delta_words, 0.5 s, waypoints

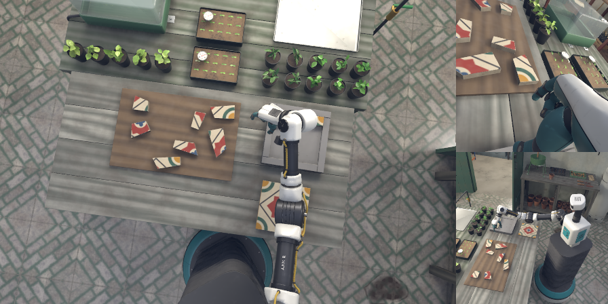R 133 1128 228, -15 97 -16, -76 -1 65, 48, tips 15 4 124, 15 90 126, 6 43 74, -10 40 66, -21 39 59. Base. Camera 2042, 0 99 10, 100 0 0

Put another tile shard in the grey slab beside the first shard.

R left 115 up 1 near 16 tipaway 17 ccw 33 tipright 7 open 1t500500500i500500500m500500500r500500500l500500500 B500500500
